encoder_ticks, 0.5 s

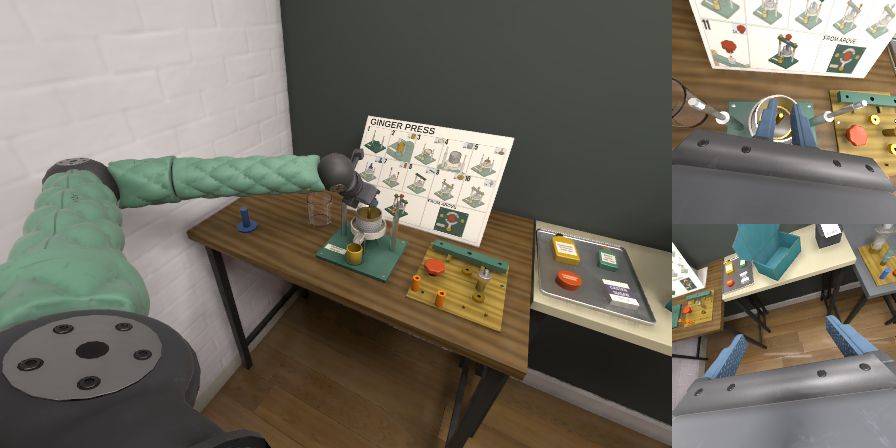R joints -19 62 66 137 -90 90 16, 464 -550 417, 74 20 -65, 21 -98 -6, 110. L joints 60 79 -66 119 -132 54 51, 763 481 157, 72 0 -69, 0 -100 0, 20. Torso joints 725. Base. Head 41 35. Camera 123 57 614, 62 53 -58, 65 -76 0
1833,2757,2793,3607,1029,3071,2229,110,2725,2944,1298,3400,544,2659,2633,20,725,0,0,2048,2512,2447

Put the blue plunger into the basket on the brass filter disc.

1833,2757,2794,3608,1029,3072,2229,110,2723,2954,1300,3406,545,2659,2636,48,725,0,0,2048,2511,2447
